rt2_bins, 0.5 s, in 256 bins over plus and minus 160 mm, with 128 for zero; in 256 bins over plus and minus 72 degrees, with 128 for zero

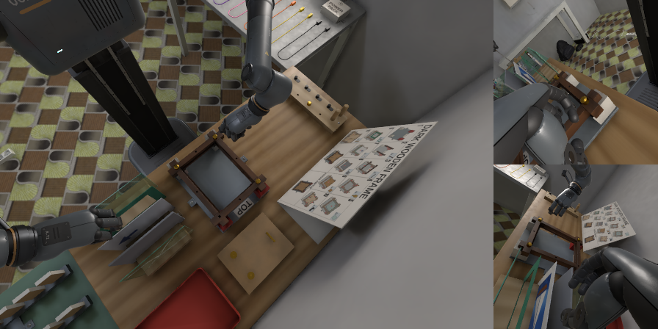R 455 -257 245, 0 1 -100, 34 94 1, 31, tips 17 23 123, 26 70 125, 6 70 124, -13 40 67. L 420 183 99, 0 -1 -100, 27 96 -1, 12, tips 17 -26 107, 26 -66 109, 6 -44 75, -13 -40 67. Base. Camera 697 -61 805, -23 26 -94, 67 74 4

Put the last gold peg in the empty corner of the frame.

0 128 128 128 128 128 128 175 128 128 128 128 128 128 128 128 128 128 128 128 145 223 115 127 128 177 222 128 128 128 128 128 128 128 128 128 128 128 128 128 128 128
